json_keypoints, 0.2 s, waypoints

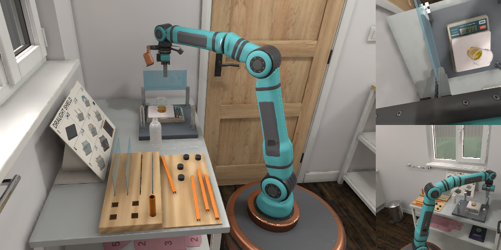R 747 -228 1018, 0 0 -100, -42 91 1, 2. Base. Camera 154 1159 1572, 27 -82 -50, -95 -33 2
{"arm": {"points": [747.4, -228.5, 1138.1, 751.6, -238.2, 1018.0, 742.2, -218.0, 1018.1]}, "base": [0.0, 0.0, 0.000]}

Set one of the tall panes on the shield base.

{"arm": {"points": [747.1, -229.2, 1104.6, 750.8, -237.6, 984.5, 742.4, -219.5, 984.6]}, "base": [-0.2, 0.1, 0.000]}
